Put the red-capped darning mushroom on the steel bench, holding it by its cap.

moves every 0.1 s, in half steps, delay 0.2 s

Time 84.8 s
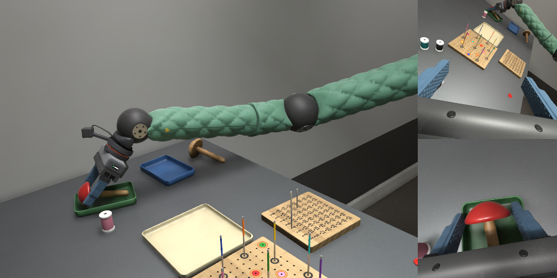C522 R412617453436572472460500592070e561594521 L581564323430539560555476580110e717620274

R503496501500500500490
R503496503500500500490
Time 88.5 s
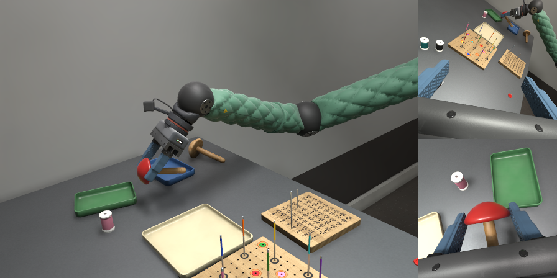C522 R454605453437572471458500591063e574612551 L581564323430539560555476580110e717620274

R534540500
R521536502
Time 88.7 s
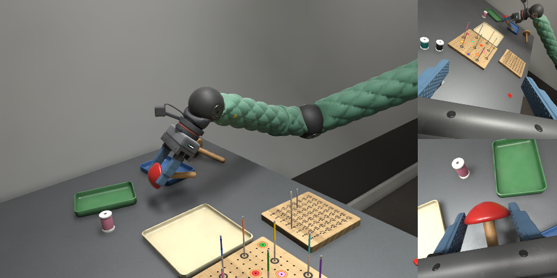C522 R459609453436571470458500591063e577616553 L581564323430539560555476580110e717620274

R513530500
R507524502
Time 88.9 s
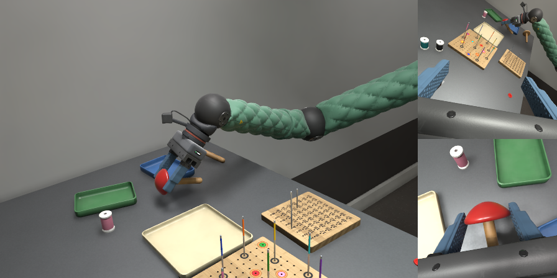C522 R462614453437571470458500591063e579618554 L581564323430539560555476580110e717620274

R504514501
R503508503
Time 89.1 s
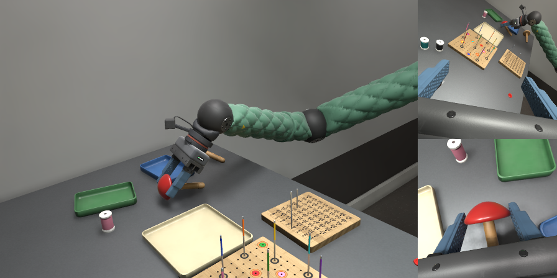C522 R462616453437572470458500591063e579619555 L581564323430539560555476580110e717620274

hold
hold
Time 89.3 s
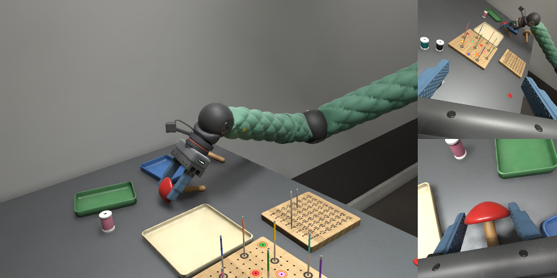C522 R462618453437572470458500591063e580620555 L581564323430539560555476580110e717620274

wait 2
R503498501500500500540
R503498501500500500540
R503498501500500500540
